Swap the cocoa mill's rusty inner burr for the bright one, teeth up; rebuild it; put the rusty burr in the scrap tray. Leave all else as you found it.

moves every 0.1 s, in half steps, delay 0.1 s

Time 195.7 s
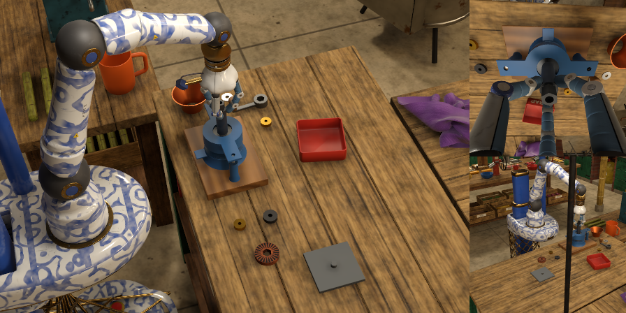C547 R473825590498600501520500598019t500484645i516509646m485508645e411733546

R500516498t501522487
R500514498t501522488
R500510498t501522488
R500506500t501522488i468482476
R500502500t501522487
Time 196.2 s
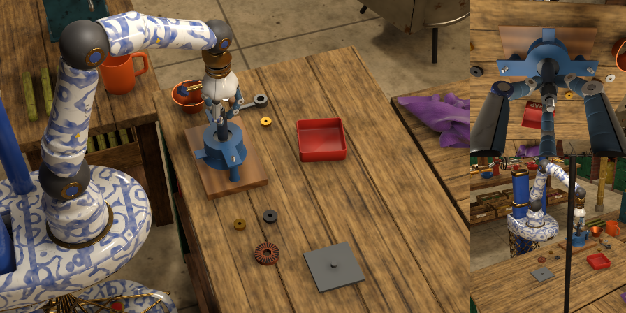C547 R473830590498600501520500598019t500484645i516509646m485509645e413733547

Rt501522487
Rt501522487
Rt501522487
R500500500t501517491i475486483m522488486
Rt500506497i491495495m508496496
Rt500499500i500500501m499500500
Rt500499500i501501500m499500500
Rt500499500i501501500m499501500
Rt500498500i501501500m499501500
Rt500497500i502501500m498502500
hold
Rt500498500m498501500
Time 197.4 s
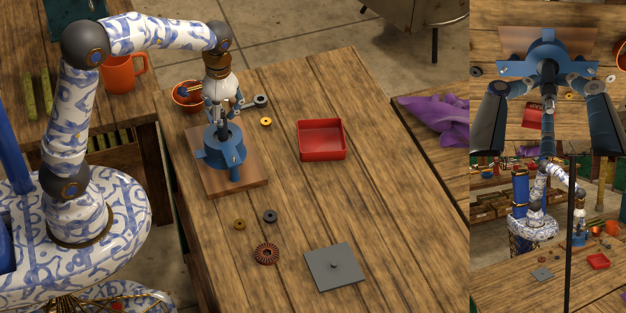C547 R473830590498600501520500598028t500479646i520511646m482511646e413734547

Rt500498500m498501500
R500496500t500498500i500501500
R500480498
R500458498
R498438499t500499500i501500500m499500500
R500428498t500497500i502501500m497501500
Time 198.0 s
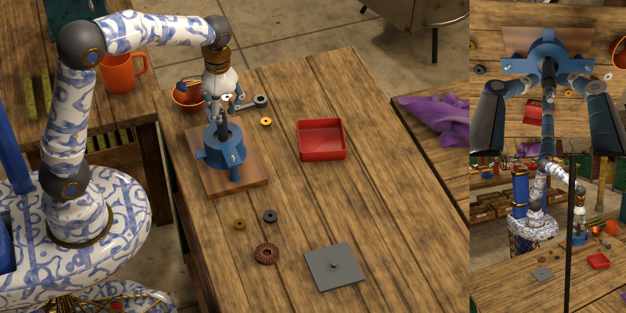C547 R473824590498600501520499598031t500476646i520512646m480512646e412733546

R503442487500496500500i502501500
R505466472500492500500
R510496448500486500500
R513520427500480500500
R516540414500472498500
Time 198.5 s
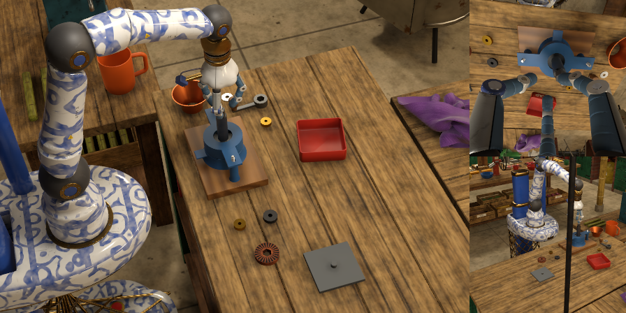C547 R474815582498600501512499599037t500473646i522513646m477513646e407731543

R515554410500464498500
R515560410498458499500
R515564412498452499500
R516568414500450498500
R514572416500450498500
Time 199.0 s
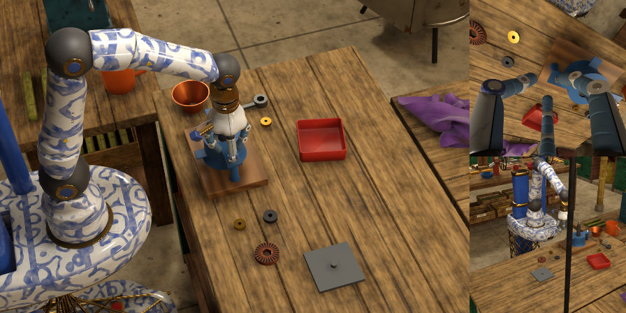C547 R478831558499600501476499597037t500473646i523513646m477513646e408731538

R513574420497456497500
R513576427497462497500
R511576435498468499500
R509572446500476498500
R506558466500484498500
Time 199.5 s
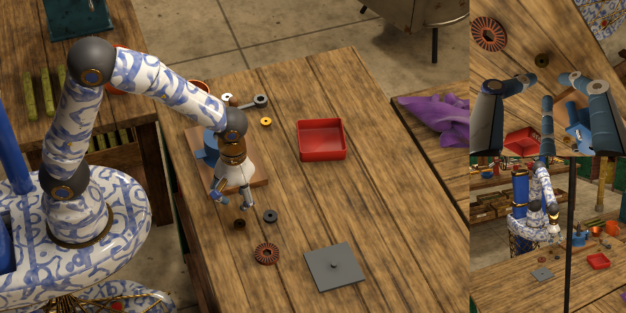C547 R481851539499600501443499582037t500473646i523513646m477513646e418734535

R502540483500490498500
R501520496
hold
R500500500
hold
hold
